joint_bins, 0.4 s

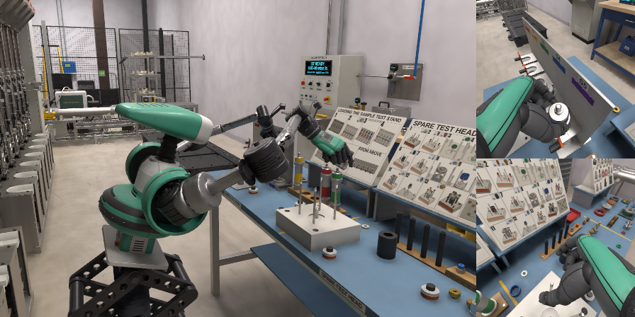R joints 145 37 -105 88 -106 90 -60, 671 -197 1080, 46 22 -86, 43 -90 0, 51, tips 15 1 125, 15 92 125, 6 43 74, -10 40 66, -21 39 59. L joints 120 41 -81 67 48 -92 110, 746 362 1032, 52 -9 -85, -16 -99 1, 20, tips 15 -22 124, 14 -69 126, 7 -45 62, -11 -43 56, -22 -42 51. Torso joints 119. Base. Camera -129 -1199 1407, 38 89 -25, 92 -39 0

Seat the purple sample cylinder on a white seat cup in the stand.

128 128 128 128 128 128 128 137 128 128 128 128 128 128 128 128 128 128 128 128 128 128 128 121 128 128 127 125 135 132 14 128 128 128 128 128 128 128 128 128 128 128 128 128 128 128 128 128 128 128
